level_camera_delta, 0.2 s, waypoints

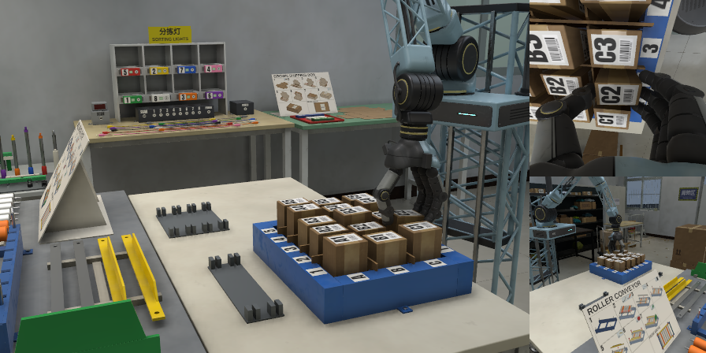R 314 405 1214, -6 100 -5, 94 7 34, 68, tips 0 -46 176, 30 43 178, 0 45 178, -30 38 177. Camera 548, 0 25 97, 100 2 0

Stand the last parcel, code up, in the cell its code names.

R501501501499500497485t500508499i500495499m500493499r500500500
